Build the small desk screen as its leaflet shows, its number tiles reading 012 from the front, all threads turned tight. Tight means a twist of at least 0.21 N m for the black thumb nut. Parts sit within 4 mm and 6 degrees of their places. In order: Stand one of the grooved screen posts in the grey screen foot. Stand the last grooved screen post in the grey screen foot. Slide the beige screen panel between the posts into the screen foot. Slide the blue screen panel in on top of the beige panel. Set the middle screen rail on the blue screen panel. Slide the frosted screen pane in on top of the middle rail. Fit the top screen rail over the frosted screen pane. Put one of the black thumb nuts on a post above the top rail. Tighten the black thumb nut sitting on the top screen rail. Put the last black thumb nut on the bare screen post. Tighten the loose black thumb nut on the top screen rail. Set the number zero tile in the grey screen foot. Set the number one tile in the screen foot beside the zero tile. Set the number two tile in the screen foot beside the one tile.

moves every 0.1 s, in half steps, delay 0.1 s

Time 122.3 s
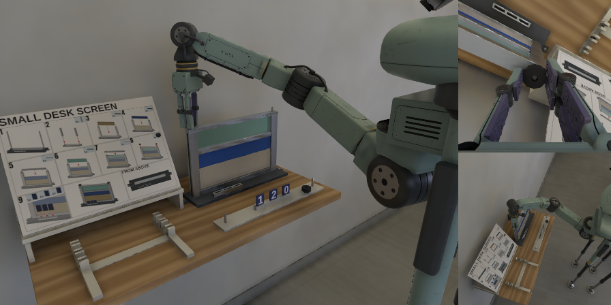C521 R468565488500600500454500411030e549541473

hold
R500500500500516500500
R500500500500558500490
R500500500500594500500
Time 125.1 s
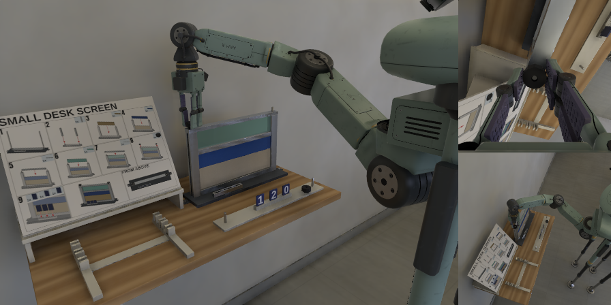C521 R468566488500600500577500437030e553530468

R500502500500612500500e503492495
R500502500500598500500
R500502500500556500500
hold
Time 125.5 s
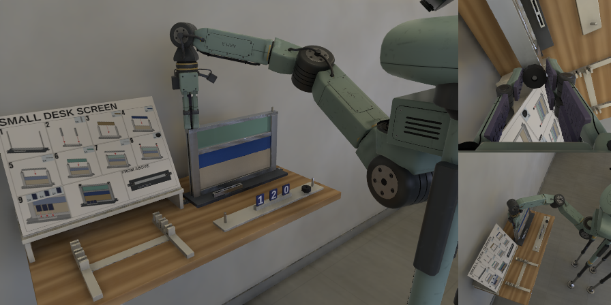C521 R468566488500600500516500401030e553527467

hold
R500500500500500500511
hold
hold
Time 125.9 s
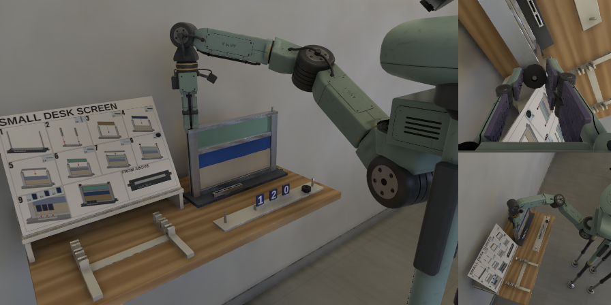C521 R468566488500600500513500401033e553527467

hold
R500500500500496500500
R500500500500464500500
R500500500500426500500
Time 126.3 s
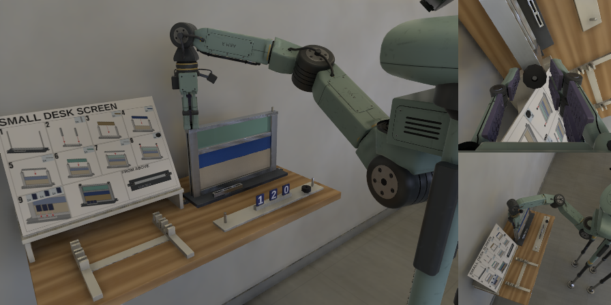C521 R468566488500600500517500401041e553527467

R500500500500402500500
R500502500500394500500
R500500500500394500500
R500500500500394500500
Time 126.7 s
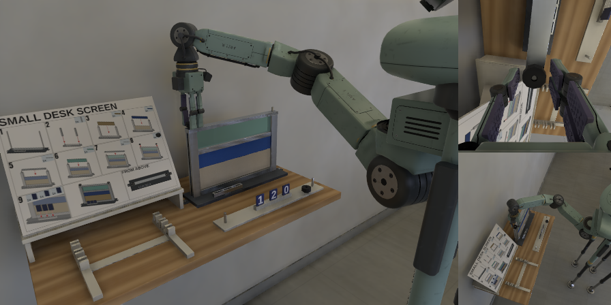C521 R468566488500600500576500435041e553530469

R500500500500392500500
R500502500500394500500
R500500500500396500500
R500500500500394500500
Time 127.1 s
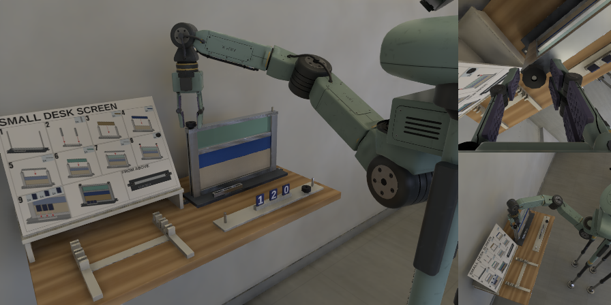C521 R468566488500600500600500505041e552533470

R500500500500392500500
R500502500500396500500
R500500500501394502500
R499500498501394502500
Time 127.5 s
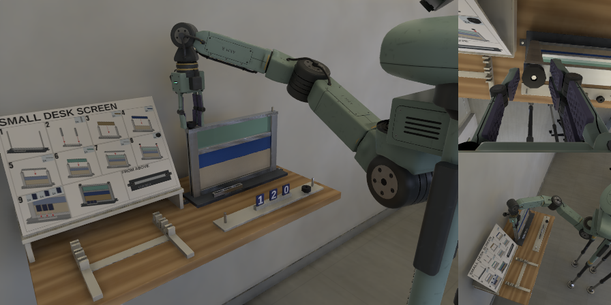C521 R468566488500600500568500573041e552535471

R500500500502394499500
R500500500502396499500
R500500500500396500500
R500500500500394500500
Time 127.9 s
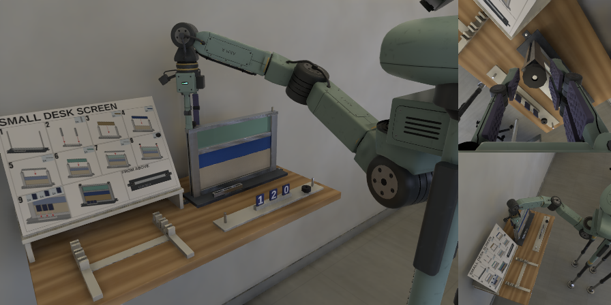C521 R468566488499600500500500600041e551537472

R498500501500392500500
R498500501500394500500
R500500500500394500500
R502500499500394500500
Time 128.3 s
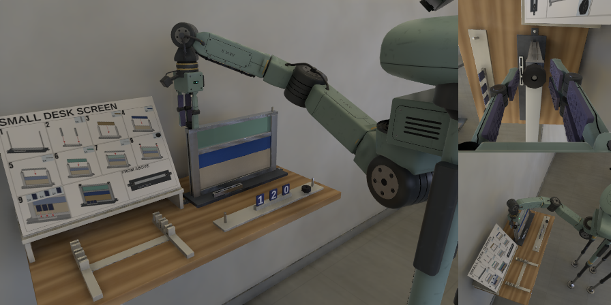C521 R468566488499600500430500572041e550539473

R500500500502410499500
R500502500502428499500
R499500498500458500500
R500500500500482500500
